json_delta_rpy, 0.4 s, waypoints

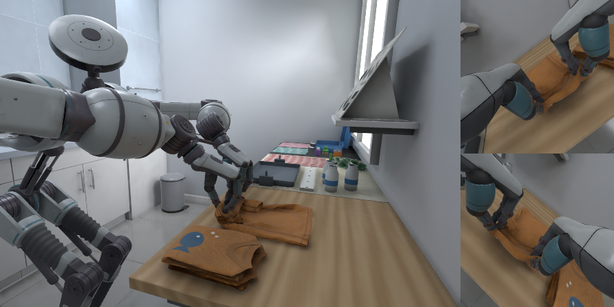R 697 -180 64, 8 6 -99, 99 10 9, 0, tips 22 38 153, 30 57 153, 8 58 153. L 714 -39 62, 6 -8 -100, -93 35 -8, 0, tips 22 -43 153, 30 -61 154, 5 -56 152. Base. Camera 816 -886 358, -15 97 -19, 99 15 1

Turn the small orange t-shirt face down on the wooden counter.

{"right": {"position": {"x": -1.5, "y": 0.0, "z": -2.0}, "rotation": {"roll": 0.0, "pitch": 0.3, "yaw": 0.2}, "thumb": {"thumb_x": 2.9, "thumb_y": 32.0, "thumb_z": -12.3}, "index": {"index_x": -2.3, "index_y": -17.3, "index_z": -8.7}, "middle": {"middle_x": -0.9, "middle_y": -7.8, "middle_z": -4.4}}, "left": {"position": {"x": -1.2, "y": 0.2, "z": -0.9}, "rotation": {"roll": 0.1, "pitch": 0.2, "yaw": 0.0}, "thumb": {"thumb_x": 3.1, "thumb_y": -31.4, "thumb_z": -13.0}, "index": {"index_x": -1.2, "index_y": 22.5, "index_z": -10.5}, "middle": {"middle_x": 2.0, "middle_y": 5.4, "middle_z": -3.7}}, "base": {"forward": 0.0, "left": -0.1, "turn_left": 0.0}}
